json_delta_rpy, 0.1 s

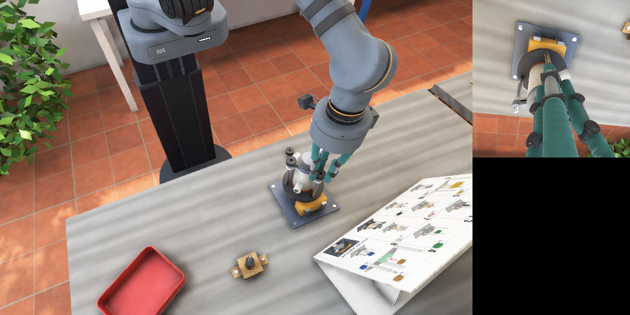R 636 211 1015, 0 -1 -100, 82 -57 1, 24. Base. Camera 894 -88 1581, -55 20 -81, 39 92 -4

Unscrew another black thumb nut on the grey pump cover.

{"arm": {"grip": 0.30}}
